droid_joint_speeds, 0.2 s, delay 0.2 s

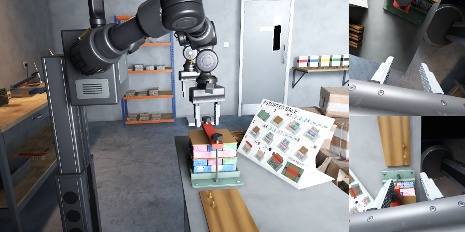R joints 116 40 -118 124 -70 10 71, 443 -276 302, 0 0 -100, -98 -18 0, 56. L joints 120 30 -124 127 -61 11 -78, 435 224 301, 0 0 -100, -98 -18 0, 56. Torso joints 911. Base. Camera 308 -1192 583, 3 96 -27, 100 -4 -3

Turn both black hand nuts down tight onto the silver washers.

done
